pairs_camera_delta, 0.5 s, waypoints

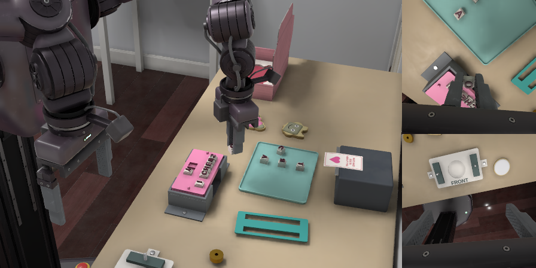R -179 86 827, 0 82 57, -43 52 -74, 110. L 73 23 1183, 1 82 57, 40 52 -75, 17. Base. Camera 795, 0 -82 -57

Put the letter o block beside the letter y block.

R: position x=+0 y=+0 z=+0 rotation rx=+0.0 ry=+0.1 rz=+0.0 | L: position x=-85 y=+14 z=-6 rotation rx=+0.0 ry=-37.4 rz=-25.6 grip=-17 | base forward=+0 left=+0 turn_left=+0.0
